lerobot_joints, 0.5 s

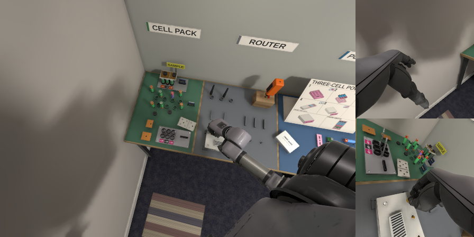R joints -32 13 100 -1 -31 18, 277 -354 68, 1 -1 -100, 99 -13 1, 7, tips 15 35 124, 21 57 125, 5 58 125, -12 43 56, -28 40 51. L joints -63 8 141 -15 -35 49, 196 293 269, 22 -20 -96, -89 -45 -11, 96, tips 15 12 123, 26 -105 124, 5 -106 125, -16 -106 122, -40 -102 103. Torso joints 675. Base. Camera 202 -37 960, 27 -24 -93, -66 -75 0
{"right_j1.pos": -32.0, "right_j2.pos": 12.5, "right_j3.pos": 99.9, "right_j4.pos": -1.0, "right_j5.pos": -31.3, "right_j6.pos": 17.9, "right_grip.pos": 8, "right_thumb_x.pos": 15.0, "right_thumb_y.pos": 35.1, "right_thumb_z.pos": 123.6, "right_index_x.pos": 21.3, "right_index_y.pos": 56.6, "right_index_z.pos": 124.9, "right_middle_x.pos": 5.0, "right_middle_y.pos": 57.9, "right_middle_z.pos": 124.9, "right_ring_x.pos": -11.7, "right_ring_y.pos": 42.6, "right_ring_z.pos": 56.1, "right_little_x.pos": -27.7, "right_little_y.pos": 39.9, "right_little_z.pos": 50.8, "left_j1.pos": -63.1, "left_j2.pos": 7.9, "left_j3.pos": 141.2, "left_j4.pos": -15.5, "left_j5.pos": -34.6, "left_j6.pos": 49.2, "left_grip.pos": 100, "left_thumb_x.pos": 15.0, "left_thumb_y.pos": 12.0, "left_thumb_z.pos": 123.1, "left_index_x.pos": 25.9, "left_index_y.pos": -105.4, "left_index_z.pos": 124.4, "left_middle_x.pos": 5.0, "left_middle_y.pos": -106.2, "left_middle_z.pos": 125.3, "left_ring_x.pos": -16.1, "left_ring_y.pos": -106.3, "left_ring_z.pos": 121.7, "left_little_x.pos": -39.7, "left_little_y.pos": -102.0, "left_little_z.pos": 103.2, "t1.pos": 674.9, "forward.pos": 0.0, "left.pos": 0.0, "turn_left.pos": 0.0}

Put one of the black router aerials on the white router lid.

{"right_j1.pos": -27.5, "right_j2.pos": 2.9, "right_j3.pos": 94.6, "right_j4.pos": -34.3, "right_j5.pos": -46.6, "right_j6.pos": 67.6, "right_grip.pos": 0, "right_thumb_x.pos": 15.6, "right_thumb_y.pos": 44.6, "right_thumb_z.pos": 120.8, "right_index_x.pos": 21.3, "right_index_y.pos": 52.6, "right_index_z.pos": 123.9, "right_middle_x.pos": 5.0, "right_middle_y.pos": 51.4, "right_middle_z.pos": 121.4, "right_ring_x.pos": -11.6, "right_ring_y.pos": 42.7, "right_ring_z.pos": 56.0, "right_little_x.pos": -27.4, "right_little_y.pos": 39.6, "right_little_z.pos": 51.2, "left_j1.pos": -63.1, "left_j2.pos": 7.7, "left_j3.pos": 141.2, "left_j4.pos": -15.4, "left_j5.pos": -34.6, "left_j6.pos": 48.9, "left_grip.pos": 100, "left_thumb_x.pos": 15.0, "left_thumb_y.pos": 11.9, "left_thumb_z.pos": 123.1, "left_index_x.pos": 25.9, "left_index_y.pos": -105.4, "left_index_z.pos": 124.4, "left_middle_x.pos": 5.0, "left_middle_y.pos": -106.2, "left_middle_z.pos": 125.3, "left_ring_x.pos": -16.1, "left_ring_y.pos": -106.3, "left_ring_z.pos": 121.7, "left_little_x.pos": -39.7, "left_little_y.pos": -102.0, "left_little_z.pos": 103.2, "t1.pos": 674.9, "forward.pos": -0.1, "left.pos": 0.0, "turn_left.pos": 0.0}
